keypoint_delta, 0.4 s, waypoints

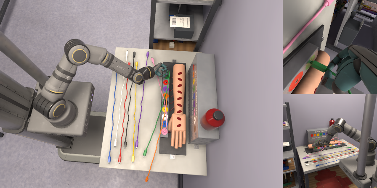R 143 1008 502, 86 46 -22, 25 0 97, 0, tips 14 31 90, 16 46 92, 5 38 53. Base. Camera 1901, -1 94 35, 100 1 0

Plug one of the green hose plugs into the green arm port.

R499514496499501501499501501t505524482i506477479m500500500 B500500500
